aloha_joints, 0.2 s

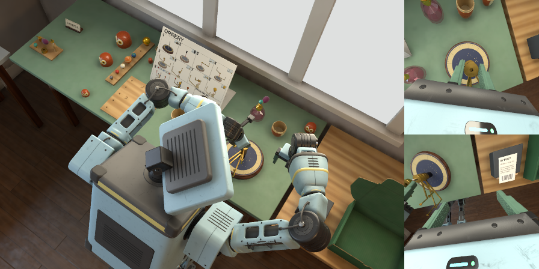R joints -2 133 31 106 127 -79 33, 447 -340 301, -1 0 -100, 0 -100 0, 110. L joints 123 2 -96 90 -104 70 62, 508 -122 188, 38 -23 -89, -52 -86 0, 31. Torso joints 435. Base. Camera -224 -368 1635, 40 25 -88, 57 -82 2
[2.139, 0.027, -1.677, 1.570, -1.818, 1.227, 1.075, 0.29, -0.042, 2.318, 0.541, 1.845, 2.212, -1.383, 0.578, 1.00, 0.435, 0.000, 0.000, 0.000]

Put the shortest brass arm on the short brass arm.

[2.121, 0.019, -1.684, 1.543, -1.828, 1.210, 1.061, 0.01, -0.041, 2.318, 0.541, 1.846, 2.212, -1.383, 0.579, 1.00, 0.435, 0.000, 0.000, 0.000]
